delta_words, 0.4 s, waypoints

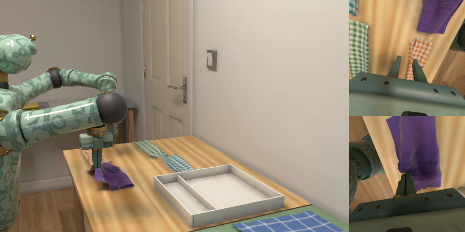R -282 458 1263, -2 100 0, 92 2 39, 2. L -276 398 1527, 3 99 -10, -92 -1 -40, 30. Base. Camera 521, 0 21 98, 100 1 0

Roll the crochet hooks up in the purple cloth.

R right 22 up 34 away 9 tipnear 1 tipleft 1 open 2 L right 0 B500500500
